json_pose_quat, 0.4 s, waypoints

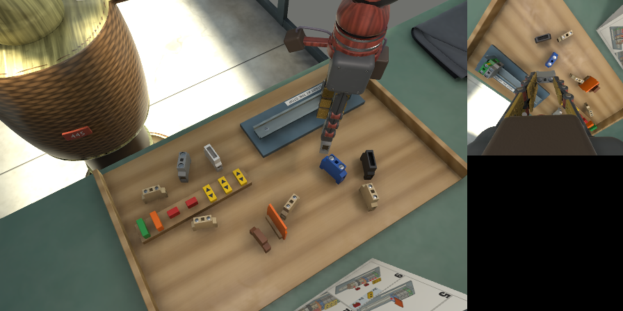R 459 487 154, 2 0 -100, 84 -53 2, 37. Camera 738 235 644, -48 12 -87, 33 94 -5
{"arm": {"position": [0.459, 0.487, 0.154], "rotation": [0.007, 0.876, 0.482, 0.007], "gripper": 0.037}}

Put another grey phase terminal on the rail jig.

{"arm": {"position": [0.379, 0.527, 0.149], "rotation": [0.013, 0.692, 0.722, 0.014], "gripper": 0.027}}
